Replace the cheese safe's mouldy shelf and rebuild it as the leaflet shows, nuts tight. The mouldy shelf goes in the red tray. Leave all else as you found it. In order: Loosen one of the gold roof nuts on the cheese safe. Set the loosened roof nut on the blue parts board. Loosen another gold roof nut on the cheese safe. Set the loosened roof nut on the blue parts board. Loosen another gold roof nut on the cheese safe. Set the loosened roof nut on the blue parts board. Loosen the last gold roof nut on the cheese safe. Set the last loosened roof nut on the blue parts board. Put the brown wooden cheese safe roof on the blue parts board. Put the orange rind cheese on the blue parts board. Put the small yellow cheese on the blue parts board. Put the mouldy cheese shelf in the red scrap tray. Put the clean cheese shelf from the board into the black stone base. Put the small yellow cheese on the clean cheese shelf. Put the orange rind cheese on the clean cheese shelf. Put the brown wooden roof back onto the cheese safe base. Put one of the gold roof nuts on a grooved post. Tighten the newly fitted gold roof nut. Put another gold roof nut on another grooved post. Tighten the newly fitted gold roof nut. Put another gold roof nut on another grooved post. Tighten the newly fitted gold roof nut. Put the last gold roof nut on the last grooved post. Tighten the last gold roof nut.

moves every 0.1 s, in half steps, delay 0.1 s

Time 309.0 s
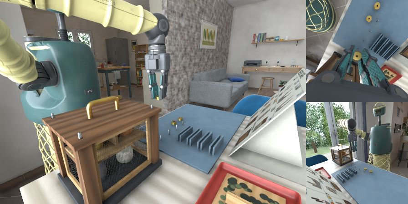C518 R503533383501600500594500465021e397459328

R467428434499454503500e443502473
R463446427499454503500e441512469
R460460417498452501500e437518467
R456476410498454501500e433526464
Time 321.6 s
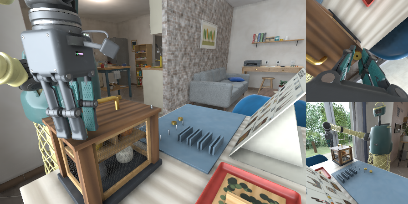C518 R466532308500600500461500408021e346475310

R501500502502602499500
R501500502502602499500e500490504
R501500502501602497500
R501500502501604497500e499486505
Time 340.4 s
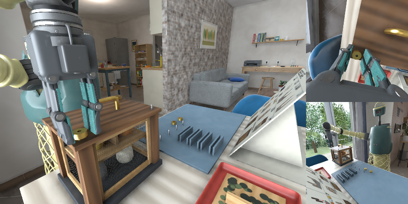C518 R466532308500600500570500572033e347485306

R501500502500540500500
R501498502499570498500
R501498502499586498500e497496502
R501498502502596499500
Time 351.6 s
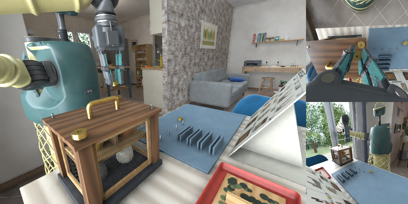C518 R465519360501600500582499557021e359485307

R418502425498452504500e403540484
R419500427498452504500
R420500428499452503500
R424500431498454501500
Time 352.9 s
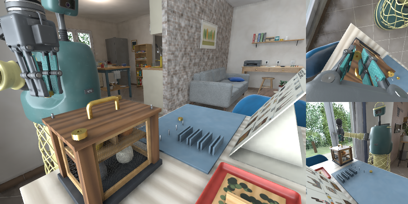C518 R436519335500600500537500593021e326497306

R505520497
R507542492e496518498
R505546493e496522498
R501536497
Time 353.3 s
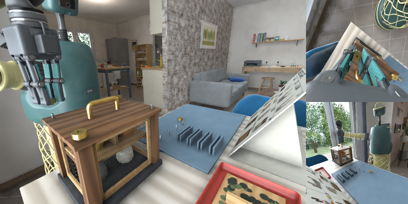C518 R437526333500600500538500593021e325500305

R501524502
R502514503
R501508502
hold
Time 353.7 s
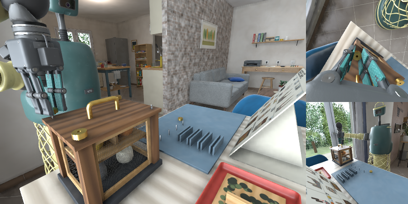C518 R437530333500600500537500593021e324501305

hold
hold
R501504502
R500510500500508500500
R500508500500542500500
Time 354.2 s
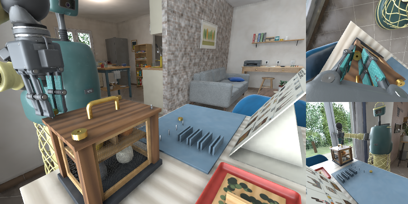C518 R437531333500600500538500592021e324502305

R501504502500578500500
R501504502501596497500e498500501
R501504502501604497500
R501504502502604499500
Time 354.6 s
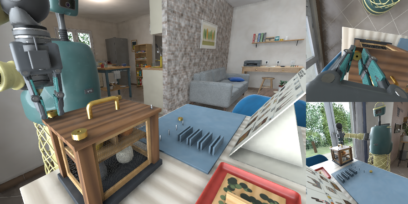C518 R437531333500600500588500547021e324501305

R501504502502600499500e500502500
R501504502502600499500
R501504502501600497500
R501504502501600497500
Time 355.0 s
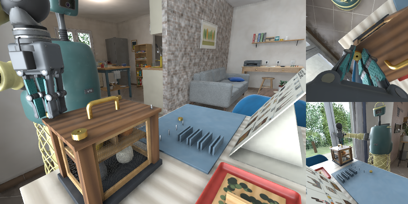C518 R437531333500600500598500483021e324501305

R501504502501600497500
R501504502502600499500e500502500
R501504502502600499500
R501504502501600497500
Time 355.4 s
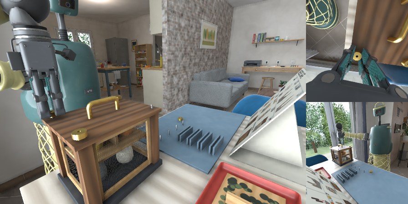C518 R437532333500600500560500420021e323499306

R501504502501600497500
R501504502502600499500e500502500
R501504502502600499500
R501504502501600497500
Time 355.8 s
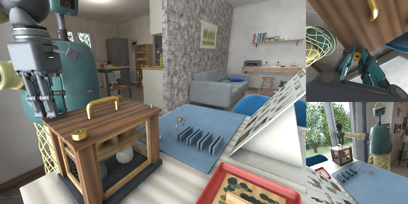C518 R437532333500600500479500402021e323499306

R501504502501598497500
R501504502502600499500e500500500
R501504502502600499500
R501504502502600499500
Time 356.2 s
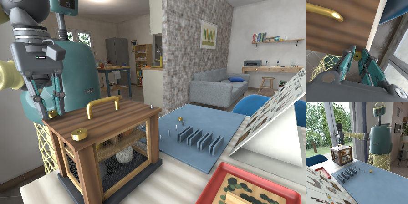C518 R437532333500600500424500435021e323498306

R501504502502600499500
R501504502501600497500e498500501
R501504502501600497500
R501504502501602497500
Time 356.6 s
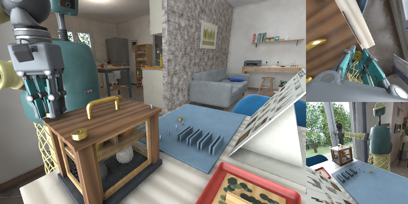C518 R437532333500600500401500514021e323496306

R501504502501604497500e496500500
R501504502501604497500
R501504502501602497500
R501504502501574497500
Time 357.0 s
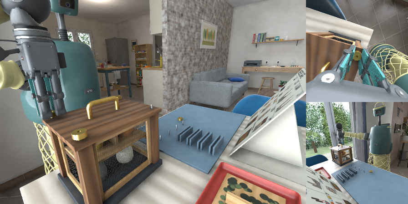C518 R437532333499600500439500579021e322495307

R501504502501532497500
hold
R501504502500502500500
hold
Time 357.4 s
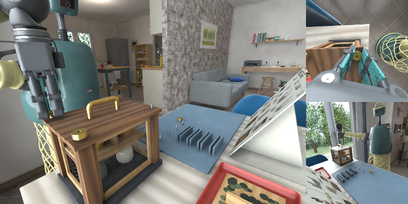C518 R437532333500600500451500587021e322495307

R501504502500500500512
R501504502500498500500e502506499
R501502502500496500500e503510498
R501500502500472500500
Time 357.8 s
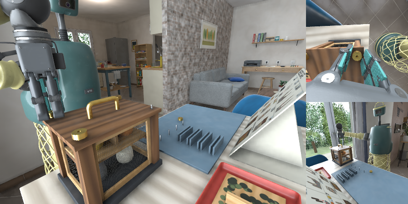C518 R437532333500600500450500587033e322495307

R501498502500440500500
R500498500498418501500
R500496500498408501500
R499496503498402501500e502506499
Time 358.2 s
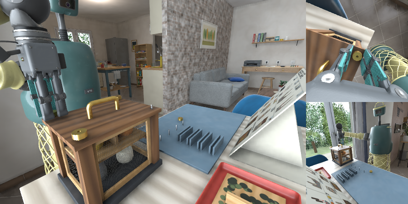C518 R437532333500600500411500546033e322496306

R499496503498400501500
R500498500499402503500
R500498500499400503500e503506498
R501500502499400503500
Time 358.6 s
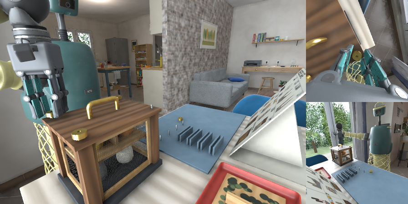C518 R437531333500600500402500481033e322497306

R501500502498400501500
R501498502500402500500
R499498503500402500500e502508499
R501500502498400501500
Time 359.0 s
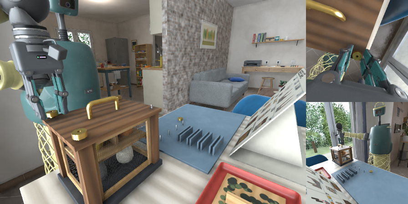C518 R437531334500600500450500414033e323498306

R500502500498400501500
R501500502499402503500e503506498
R501498502499402503500
R501500502498400501500
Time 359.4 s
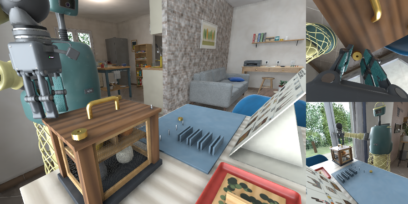C518 R437532333500600500523500403033e323499306

R498498501498400501500
R498498501498400501500e502508499
R501498502500400500500
R501500502501400502500
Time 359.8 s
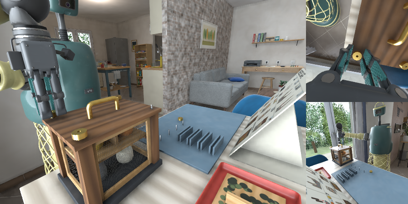C518 R437531333500600500584500445033e323500306

R500500500498400501500
R501500502498402501500e503508498
R501500502498402501500
R500500500498400501500
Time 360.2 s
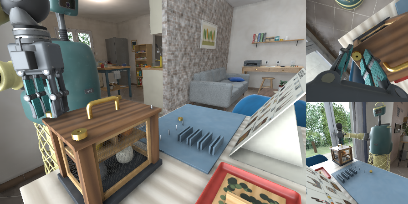C518 R437532333500600500598500518033e324501305

R498498501498400501500
R499498503499400503500e503508498
R501500502499400503500
R503500501500402500500
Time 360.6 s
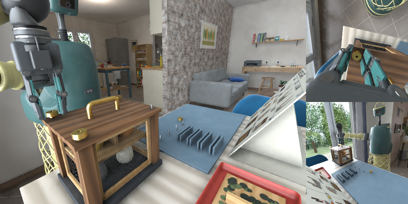C518 R437532333500600500559500581033e324502305

R501498502500400500500
R499498503498410501500e502506499
R501500502498448501500
R500500500500482500500
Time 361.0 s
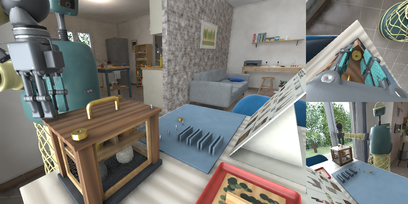C518 R437532333500600500502500600033e324503305

hold
hold
R501500502500504500479
R501500502500510500500
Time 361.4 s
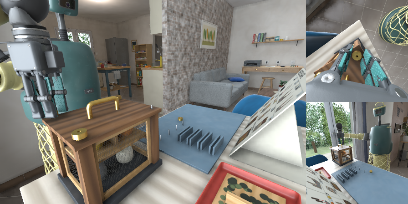C518 R437531333500600500502500600026e324503305

R501500502500538500500
R501500502500566500500
R501498502502586499500
R501498502502596499500e500500500
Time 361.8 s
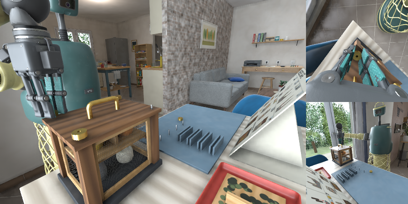C518 R437532333500600500545500590021e324501305

R501498502502600499500
R501498502502600499500
R501498502499598498500
R501498502499598498500e500498500
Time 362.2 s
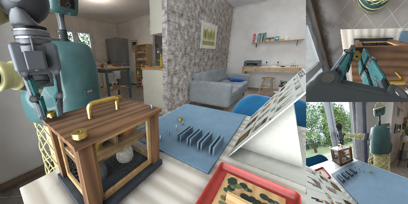C518 R437532333500600500594500535021e324500305

R501498502501600497500
R501498502501600497500
R501500502501600497500e498500501
R501500502501600497500
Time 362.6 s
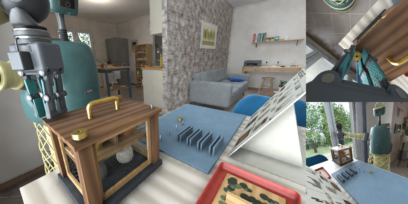C518 R437532333500600500592500460021e323500305

R501498502501600497500
R501498502501600497500e498498501
R501498502501600497500
R501498502501600497500
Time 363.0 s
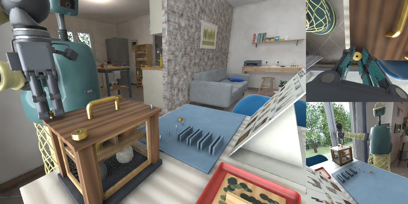C518 R437532333500600500548500412021e323499306

R501498502501600497500
R501498502502598499500e500500500
R501498502502600499500
R501498502501600497500
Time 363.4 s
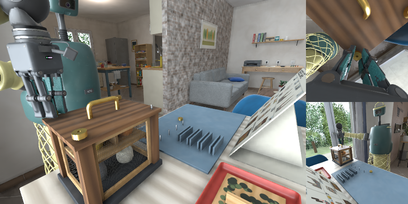C518 R437532333500600500465500406021e323498306

R501498502501600497500e498498501
R501498502502600499500
R501498502502598499500
R501498502501598497500e498498501
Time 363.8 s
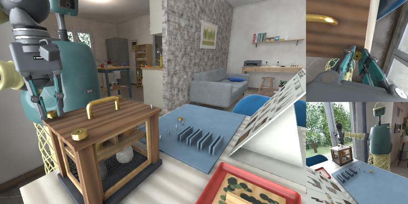C518 R437532333500600500410500456021e323497306

R501498502501600497500
R501498502501600497500
R501498502501600497500e498498501
R501498502501600497500
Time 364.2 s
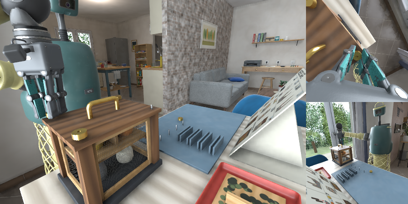C518 R437532333500600500402500521021e322496306

R501498502501600497500
R501498502501600497500e496498500
R501498502501580497500
R501498502499540498500
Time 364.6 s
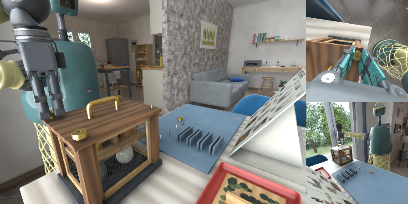C518 R437532333499600500447500585021e322495306

R501498502499510498500
hold
hold
R501498502500498500512
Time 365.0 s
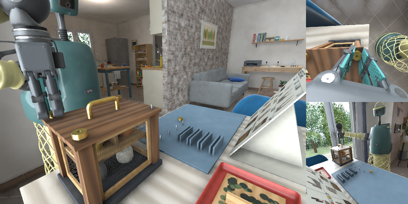C518 R437532333500600500451500587021e322495306

R501498502500492500500
R501500502499474498500
R499500503499454498500
R498500501498430501500
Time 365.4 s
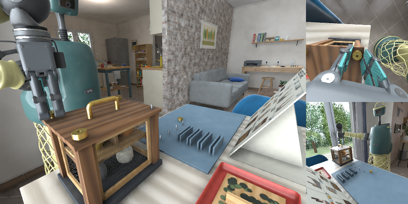C518 R437532333500600500435500576033e322495306

R500498500499410503500e503508498
R501498502499400503500
R501500502498400501500
R501500502500402500500
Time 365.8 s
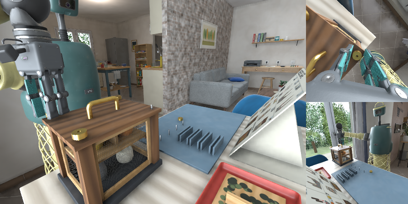C518 R437532333500600500401500514033e322496306

R501500502501402502500e501508497
R500500500498400501500
R500500500498400501500
R499498503498402501500e502506499
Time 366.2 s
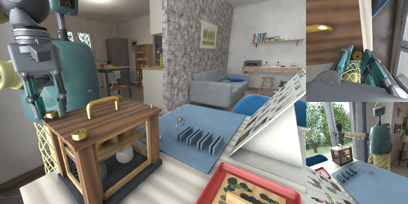C518 R437532333500600500418500442033e322497306

R501498502498400501500
R500500500499400503500
R500500500499402503500e503506498
R501500502498400501500
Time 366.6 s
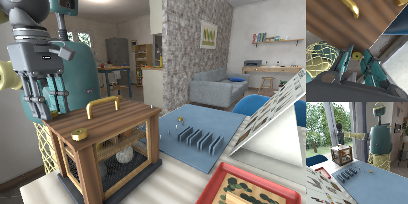C518 R437532333500600500471500404033e323498306

R501500502500400500500
R501498502500402500500
R501498502498402501500e503508498
R501500502498400501500
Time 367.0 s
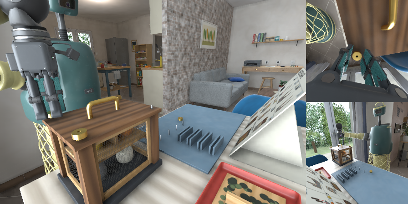C518 R437532333500600500553500415033e323499306

R500500500498400501500
R498498501498400501500
R499498503499402503500e503506498
R501500502499400503500
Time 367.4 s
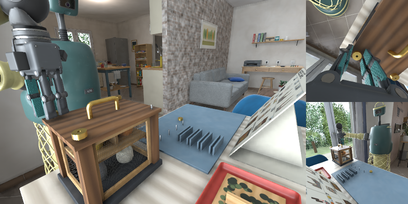C518 R437532333500600500597500476033e323500305

R501500502498400501500
R501500502500400500500
R501498502500402500500e502508499
R500500500498400501500
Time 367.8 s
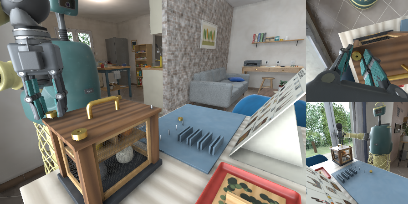C518 R437532334500600500587500549033e324501305

R498500501498402501500
R499498503498428501500
R501498502500468500500
R501500502500492500500
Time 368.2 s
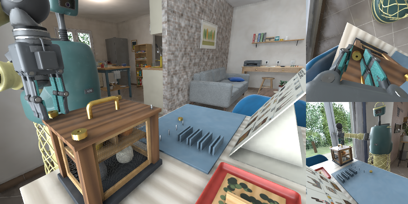C518 R437532333500600500551500586033e324501305

hold
R501498502500500500479
R501498502500502500500
R500498500500504500500
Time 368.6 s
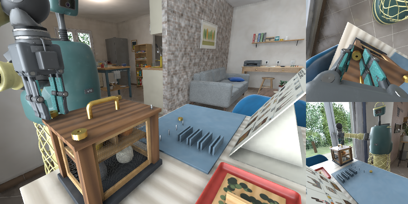C518 R437532333500600500551500586021e324501305

R501498502500518500500e502504499
R501498502500538500500
R501498502502562499500
R501500502502584499500
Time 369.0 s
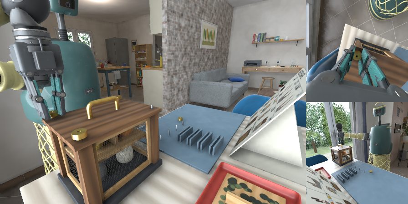C518 R437532333500600500573500568021e324501305

R501500502502596499500e500500500
R501500502501600497500
R501498502501600497500
R501500502501600497500e498500501
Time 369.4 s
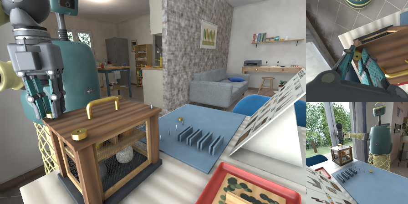C518 R437532333500600500600500501021e323500305

R501500502501600497500
R501500502501600497500
R501500502501600497500
R501500502499600498500e500500500
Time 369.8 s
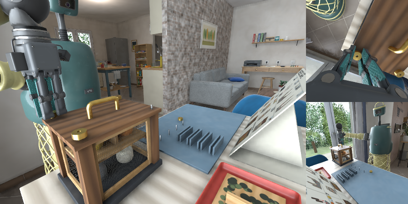C518 R437532333500600500573500431021e323499306

R501500502500598500500
R501500502501598497500
R501500502501600497500
R501500502502600499500e500500500
